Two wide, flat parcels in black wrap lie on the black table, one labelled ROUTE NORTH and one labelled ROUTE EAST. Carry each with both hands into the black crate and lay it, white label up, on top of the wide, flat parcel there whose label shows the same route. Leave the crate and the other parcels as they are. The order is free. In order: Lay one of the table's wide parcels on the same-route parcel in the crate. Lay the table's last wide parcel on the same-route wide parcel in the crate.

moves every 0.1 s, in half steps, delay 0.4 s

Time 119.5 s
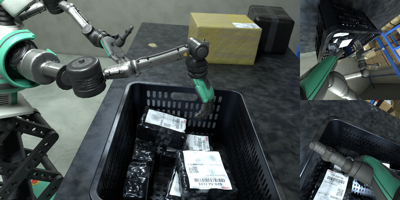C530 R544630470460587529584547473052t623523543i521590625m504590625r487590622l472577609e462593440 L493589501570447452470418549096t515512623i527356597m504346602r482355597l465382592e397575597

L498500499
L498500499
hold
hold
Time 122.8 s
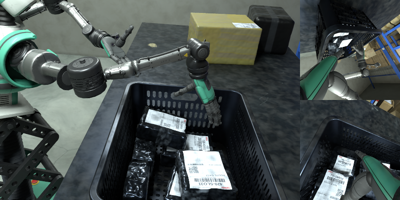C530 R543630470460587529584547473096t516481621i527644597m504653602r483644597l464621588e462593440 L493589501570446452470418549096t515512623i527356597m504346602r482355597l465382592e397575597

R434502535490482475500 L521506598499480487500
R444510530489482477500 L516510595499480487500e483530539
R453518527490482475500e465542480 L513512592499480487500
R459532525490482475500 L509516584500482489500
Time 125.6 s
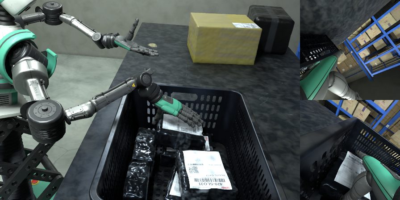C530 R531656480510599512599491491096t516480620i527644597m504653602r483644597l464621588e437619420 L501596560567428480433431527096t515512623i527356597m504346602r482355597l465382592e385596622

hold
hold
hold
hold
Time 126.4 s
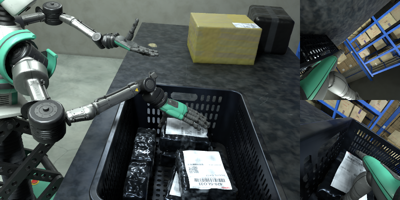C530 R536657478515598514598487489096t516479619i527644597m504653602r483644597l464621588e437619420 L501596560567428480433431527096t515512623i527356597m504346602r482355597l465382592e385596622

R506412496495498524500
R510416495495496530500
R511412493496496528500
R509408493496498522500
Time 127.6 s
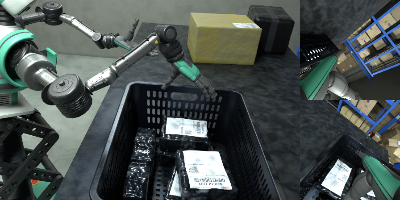C530 R535619475487599510599513493096t515481620i527644597m504653602r483644597l464621588e452602428 L501596560567428480433431527096t515512623i527356597m504346602r482355597l465382592e385596622

hold
hold
hold
hold
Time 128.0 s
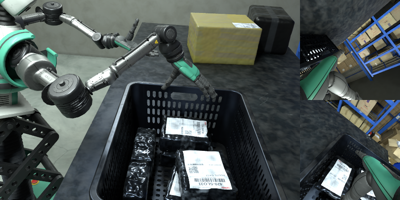C530 R536619475487599510599513492096t515481620i527644597m504653602r483644597l464621588e452602428 L501596560567428480433431527096t515512623i527356597m504346602r482355597l465382592e385596622

hold
hold
hold
hold
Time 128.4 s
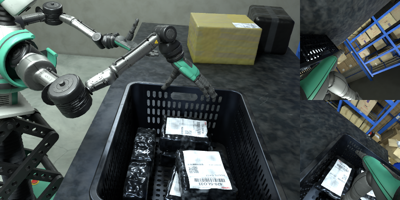C530 R536619475487599510599513492096t515481620i527644597m504653602r483644597l464621588e452602428 L501596560567428480433431527096t515512623i527356597m504346602r482355597l465382592e385596622

done
